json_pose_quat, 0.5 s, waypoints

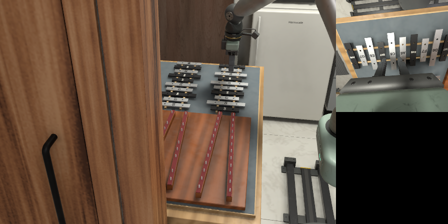R 478 -299 964, 0 0 -100, -2 100 0, 32. Base. Camera 359 1256 1714, 21 -82 -53, -97 -23 -3
{"arm": {"position": [0.478, -0.299, 0.964], "rotation": [0.001, 0.012, -1.000, 0.000], "gripper": 0.032}, "base": [0.000, 0.000, 0.000]}

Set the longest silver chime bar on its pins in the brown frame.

{"arm": {"position": [0.484, -0.297, 0.915], "rotation": [-0.001, 0.016, -1.000, 0.001]}}
